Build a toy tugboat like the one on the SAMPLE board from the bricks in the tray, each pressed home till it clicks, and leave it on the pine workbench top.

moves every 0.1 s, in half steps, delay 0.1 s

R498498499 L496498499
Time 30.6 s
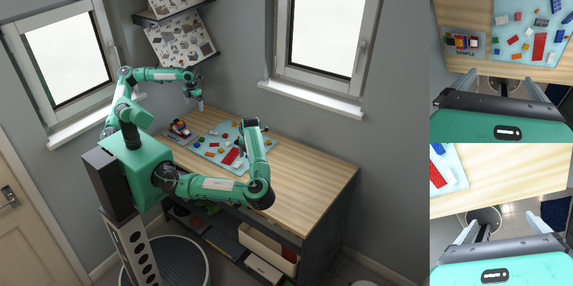C538 R524776563500600500572499430110e523734472 L450763676500600500572500430110e358713693

B501498496
B503492486
B505484472
B507476459
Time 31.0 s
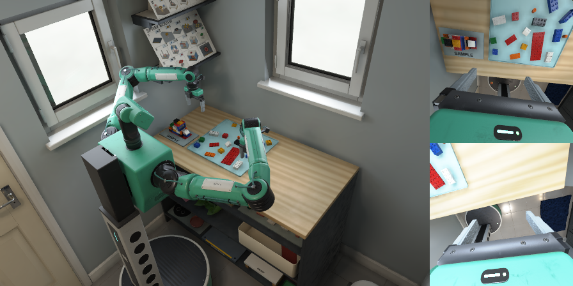C538 R526775557501600499569499428110e523734465 L457763673501600500569499428110e366713692

R504502493 B510470447
L504498493 B511464437
B512459428
B512456423
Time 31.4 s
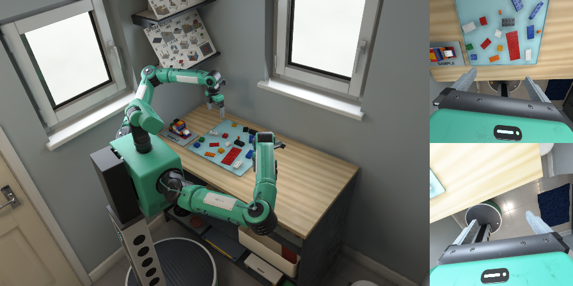C538 R539776524500600499555499417110e520734434 L491764650500600500555500417110e405713685

B513455421
B513456422
B512458425
B511461432
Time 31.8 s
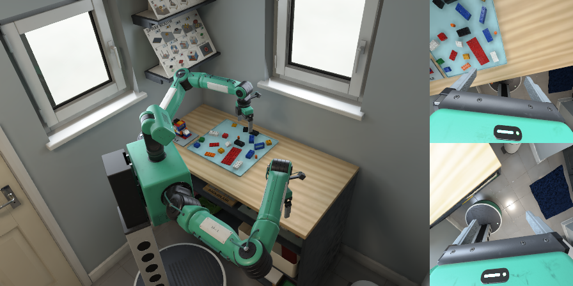C538 R547776479500600500536500407110e507734396 L528764612500600500535500406110e451713666

B510466440
B509472451
B507480463
B504488478
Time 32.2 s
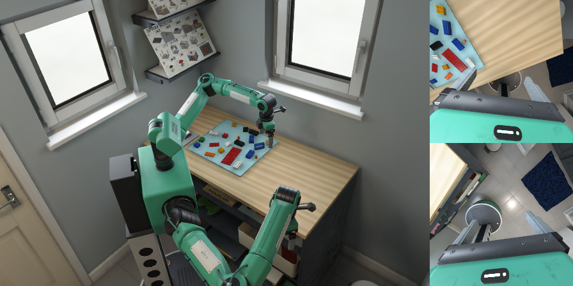C538 R546776449500600500522500402110e495734373 L547763583500600500521500402110e478713649

hold
hold
hold
hold
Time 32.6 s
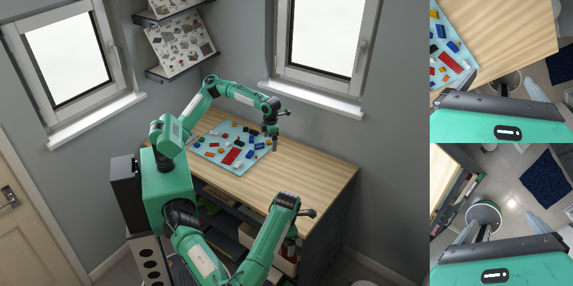C538 R545776447500600499520499402110e493734371 L548763582500600500520500402110e481713647

hold
hold
hold
hold
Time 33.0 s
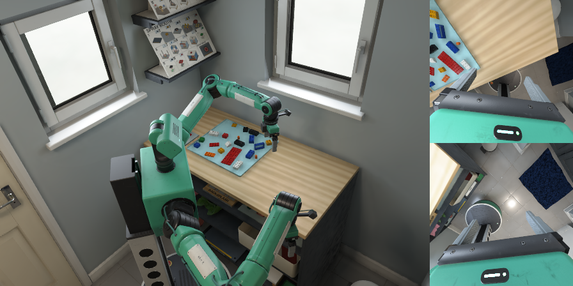C538 R545776446500600500520500402110e493734371 L548763580500600500520500402110e481713647

hold
hold
L487508515500498500468
L475520532500494500500
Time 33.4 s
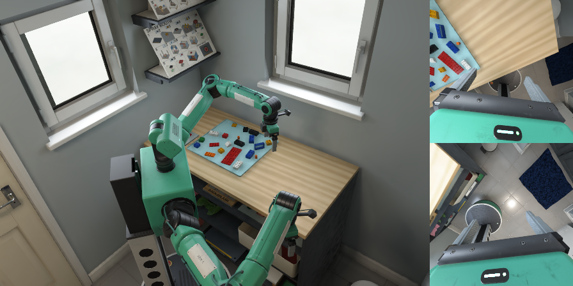C538 R545776446500600500520500402110e493734371 L547765582500600500521500402091e481714648

L460536556500490500500
L449546571500486500500
L442550580500482500500e435532561
L442550580500480500500e430532557
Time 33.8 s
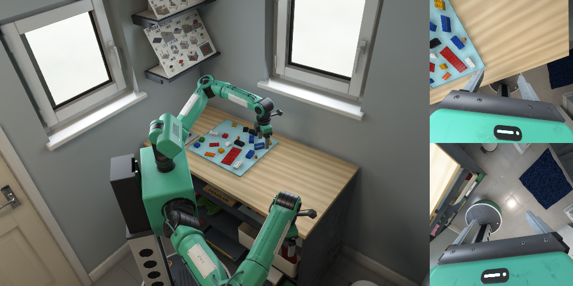C538 R545776447500600500520500402110e493734371 L538773595500600500530500404078e470720659

L442550578500476500500e429538554
L443552576500472500500e428544550
L443554576500470500500e426544545
L445554576500470500500e425546540
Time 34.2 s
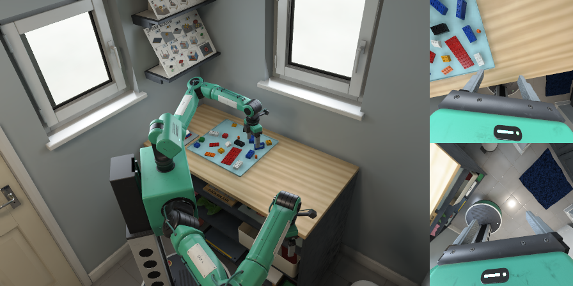C538 R545776446500600499520500402110e493734371 L526784611500600500547500412078e453728670

L445554576500470500500e422548537
L444556574500468500500
L444558572502468501500
L446560573502468501500
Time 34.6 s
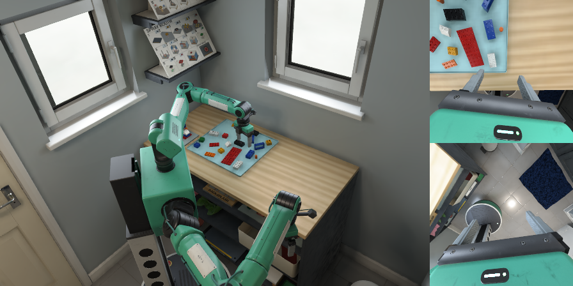C538 R545776447500600499520499402110e493734371 L515796626501600500566499425078e436739677

L447562571499470502500
L447564571500472500500
L450568568500474500500
L454572562500476500500
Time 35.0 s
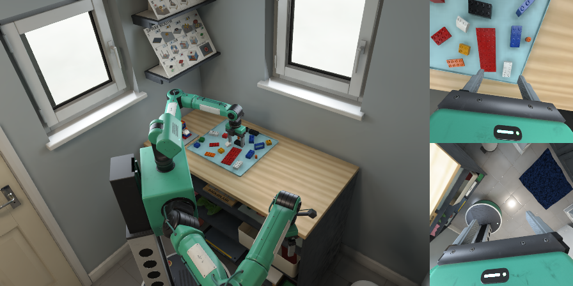C538 R545776447500600499520499402110e493734371 L505810641500600500580499440078e419750679

L458574556502480501500
L466574545502484501500
L475560530500490500500
L485540518500494500500
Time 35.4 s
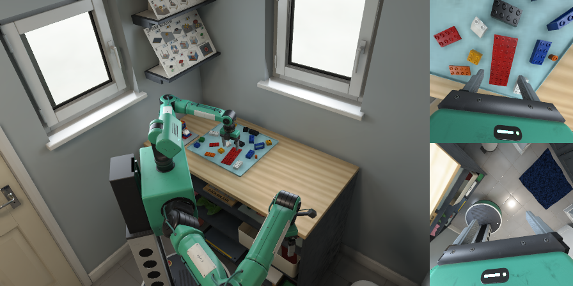C538 R545776447500600499520499402110e493734371 L498826651500600499587500450078e410757679

L493518508
hold
hold
hold
hold
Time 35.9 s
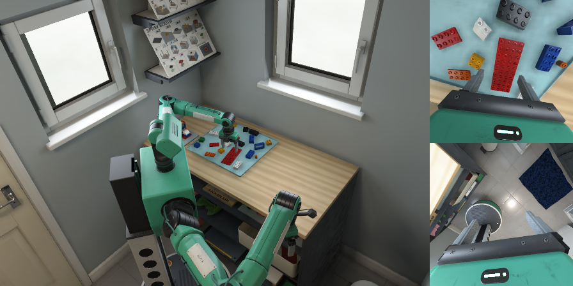C538 R545776447500600499520499402110e493734371 L497827652500600500587500450078e409757679

hold
L497496497
hold
L498496499500498500500
L498498499
hold
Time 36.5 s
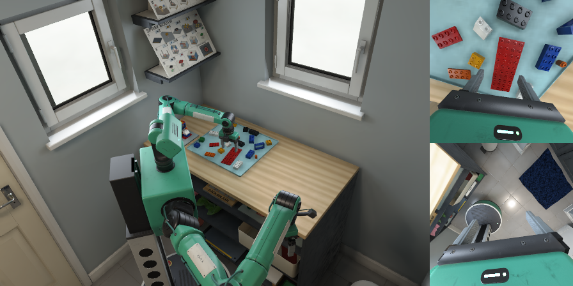C538 R545776447500600499520499402110e493734371 L497827651500600500587500451078e409757679

L499502497
L503514497500502500500
L508530494
L509536492501504498500
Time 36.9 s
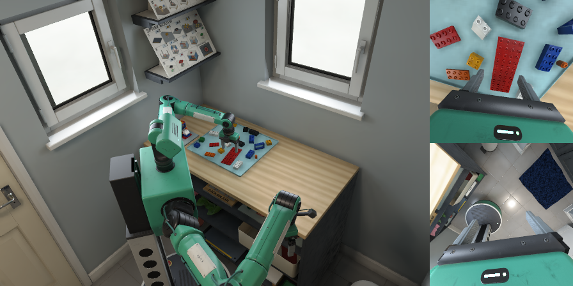C538 R545776447500600499520499402110e493734371 L498831651500600500587500450078e411757679

L509532492
L504526495
L501524498
L498522499500500500500
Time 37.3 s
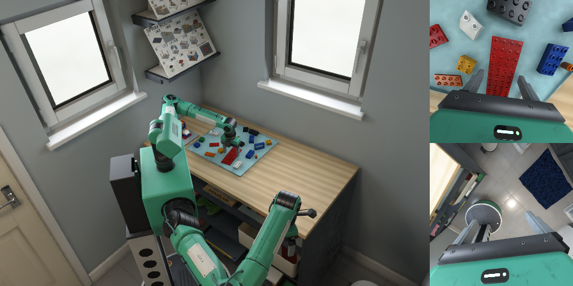C538 R545776447500600499520499402110e493734371 L499836650501600500586500449078e414756679

L498518499
L498508499
L498502499
hold
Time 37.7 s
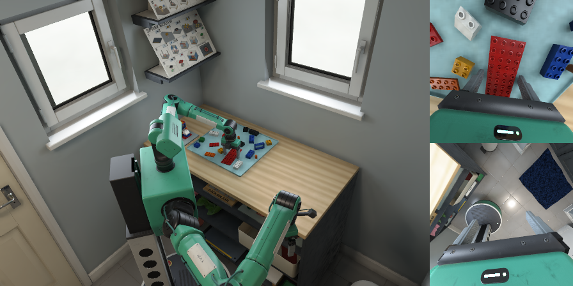C538 R545776447500600499520499402110e493734371 L499839650500600500586500449078e415757679

L498498499500500500472
hold
hold
hold
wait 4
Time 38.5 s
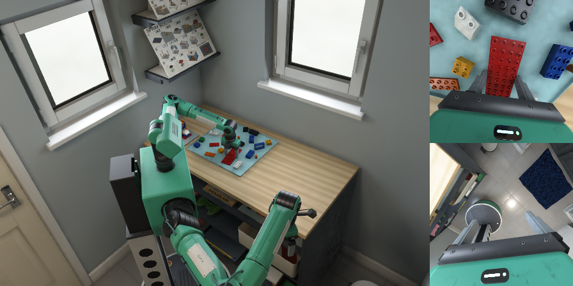C538 R545776447500600499520499402110e493734371 L499839650500600500586500449063e415757679

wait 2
L501476496
L511456493500502500500
L541446484
L572452474500504500500
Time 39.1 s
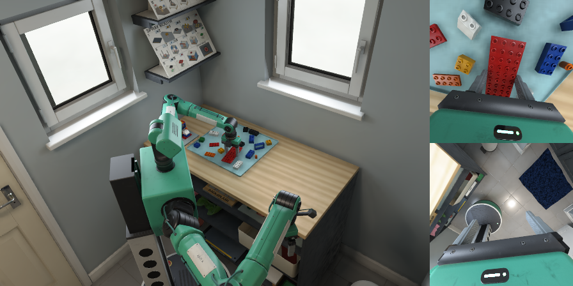C538 R545776447500600499520499402110e493734371 L503832649500600500586500448063e417755679

L594468464500506500500
L602486460500508500500
L602496460501510498500e618472481
L602498460501510498500
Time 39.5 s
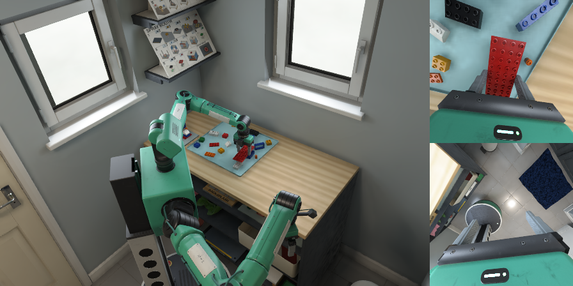C538 R545776447500600499520499402110e493734371 L526829640500600500582500443063e440749677

L602500460501510498500
L602502460500510500500
L602504460501510498500e606492455
L599506462501508498500
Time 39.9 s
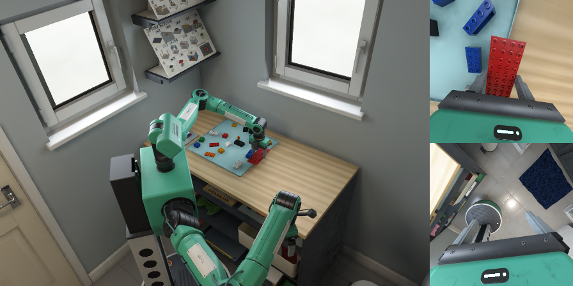C538 R545776447500600499520499402110e493734371 L548830632500600500578500437063e463747670

L592518465501508498500
L578534469500506500500
L548540482501504498500
L519536494499504497500
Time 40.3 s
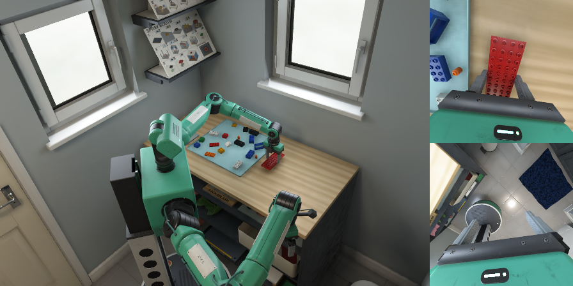C538 R545776446500600499520499402110e493734371 L562836627500600500576500434063e479750661

L502526501
L497518501
L498512499
L498510499
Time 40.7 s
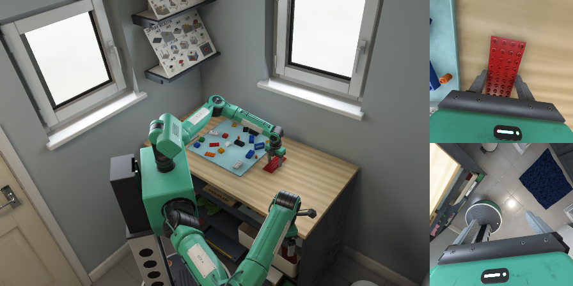C538 R545776447500600499520499402110e493734371 L562840627500600500575499434063e480753660

hold
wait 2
L497500501
L497498501500500500510e508494494
L497496501
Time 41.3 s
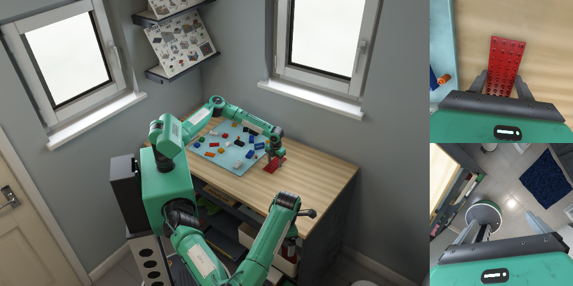C538 R545776446500600499520499402110e493734371 L562840627500600500575500434063e481753660

hold
hold
L497494501
L497476501
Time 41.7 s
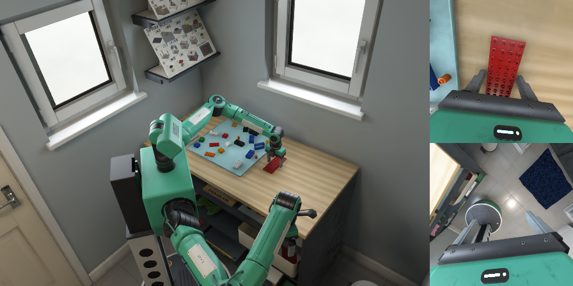C538 R545776447500600499520499402110e493734371 L562840627500600500575500434073e481752660

L493454502500498500473
L477432513500496500500
L458426526500494500500
L435446542500492500500
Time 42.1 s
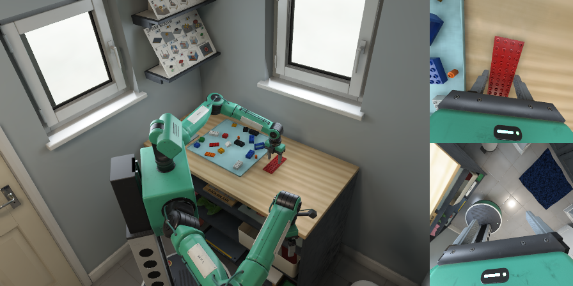C538 R545776446500600499520500402110e493734371 L559830628500600500576500435046e474747664

L420474551500490500500e423488542
L411494557500488500500e415494541
L411498559500486500500
L414502554499488502500
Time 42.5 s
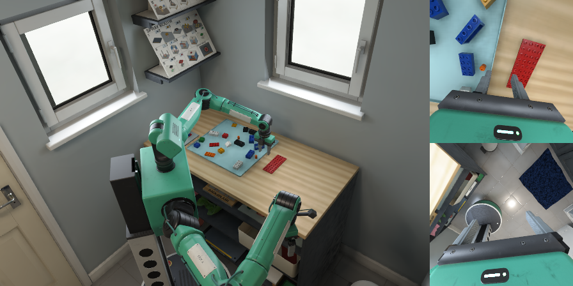C538 R545776447500600499520499402110e493734371 L541825640501600500582499442046e456746673

L420502549499490502500
L439502537500492500500
L460500525500494500500
L482498511
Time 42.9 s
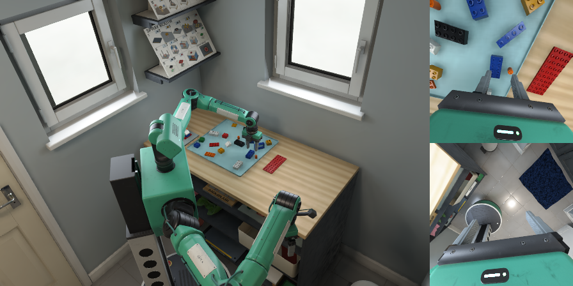C538 R545776447500600499520499402110e493734371 L529825648501600500585499447046e441749677

hold
L498498499
hold
hold
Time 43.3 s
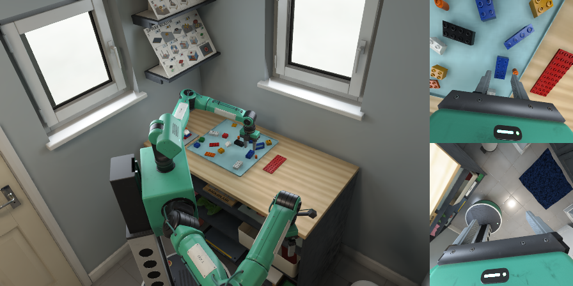C538 R545776447500600499520499402110e493734371 L528825649500600500585500447046e441749677

hold
L498526499500498500496
L498550499
L497554501
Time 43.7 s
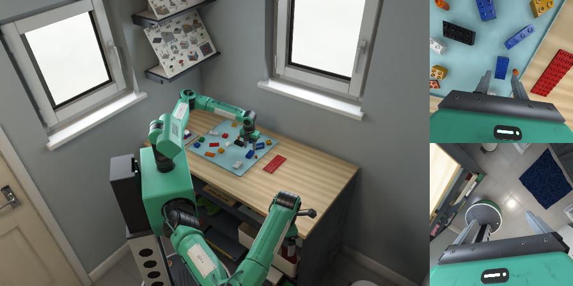C538 R545776447500600499520499402110e493734371 L527829649500600500586500448042e442750677

L500538500e516502497
L498524499
L499514497
hold
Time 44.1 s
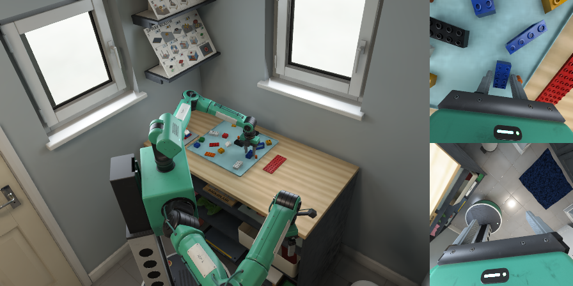C538 R545776447500600499520499402110e493734371 L527837649500600500586500448042e443751677

hold
hold
L498498499500500500476
hold
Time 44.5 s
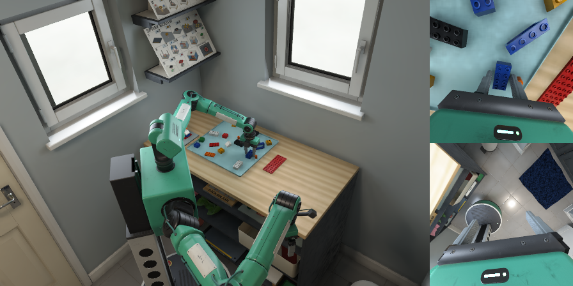C538 R545776447500600499520499402110e493734371 L528837649500600500586500448038e443751677

hold
hold
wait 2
L498474499
L501448498
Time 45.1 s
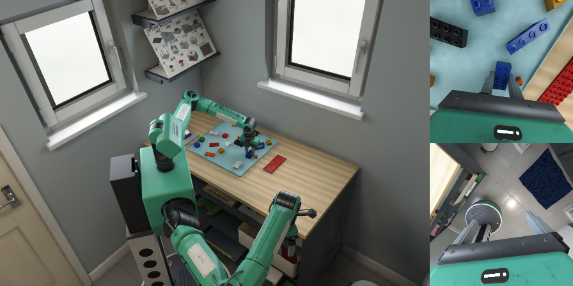C538 R545776447500600499520499402110e493734371 L528836649500600500586500448030e443751677

L510422491
L524418479
L553440456502506501500
L575476439502510501500e595474469
